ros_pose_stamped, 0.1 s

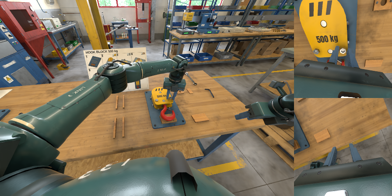R 456 -321 993, 39 8 -92, 21 -98 1, 40. L 567 -9 937, -1 2 -100, 10 -99 -2, 25. Base. Head 14 43. Camera 109 21 1339, 71 18 -68, 25 -97 0
right_pose: {position: {x: 0.4560, y: -0.3206, z: 0.9929}, orientation: {x: -0.973, y: -0.105, z: -0.203, w: 0.019}}
right_gripper: {position: 0.0399}
left_pose: {position: {x: 0.5675, y: -0.0089, z: 0.9371}, orientation: {x: -0.999, y: -0.052, z: 0.004, w: 0.009}}
left_gripper: {position: 0.0252}
base: {forward: 0.0000, left: 0.0000, turn_left: 0.000}
head: {pan: 0.253, tilt: 0.752}

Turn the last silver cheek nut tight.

right_pose: {position: {x: 0.4560, y: -0.3207, z: 0.9928}, orientation: {x: -0.973, y: -0.105, z: -0.203, w: 0.019}}
left_pose: {position: {x: 0.5675, y: -0.0090, z: 0.9371}, orientation: {x: -0.953, y: -0.304, z: 0.003, w: 0.013}}
base: {forward: 0.0000, left: 0.0001, turn_left: 0.000}
